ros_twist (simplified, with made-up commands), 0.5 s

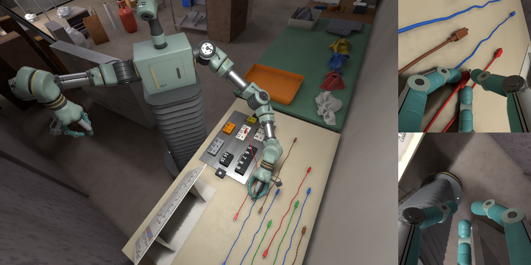R 364 -372 428, 0 0 -100, -65 -76 0, 23, tips 0 -20 147, 17 9 146, -17 9 146. L 680 253 16, 56 -58 -59, 42 -43 80, 17, tips 0 18 147, 15 -6 145, -15 -6 146. Base. Camera 899 8 947, -59 7 -80, 25 96 -10

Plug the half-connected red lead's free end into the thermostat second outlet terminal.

right_twist: {linear: {x: 0.001, y: 0.000, z: 0.000}, angular: {x: 0.00, y: 0.00, z: 0.00}}
right_gripper: {position: 0.023}
right_thumb: {thumb_x: 0.000, thumb_y: 0.000, thumb_z: 0.000}
right_index: {index_x: 0.000, index_y: 0.000, index_z: 0.000}
right_middle: {middle_x: 0.000, middle_y: 0.000, middle_z: 0.000}
left_twist: {linear: {x: 0.001, y: 0.000, z: -0.001}, angular: {x: 0.00, y: 0.00, z: 0.00}}
left_gripper: {position: 0.000}
left_thumb: {thumb_x: 0.000, thumb_y: -0.004, thumb_z: 0.002}
left_index: {index_x: -0.043, index_y: 0.025, index_z: -0.026}
left_middle: {middle_x: 0.031, middle_y: 0.018, middle_z: -0.016}
cmd_vel: {linear: {x: 0.000, y: 0.000}, angular: {z: 0.000}}
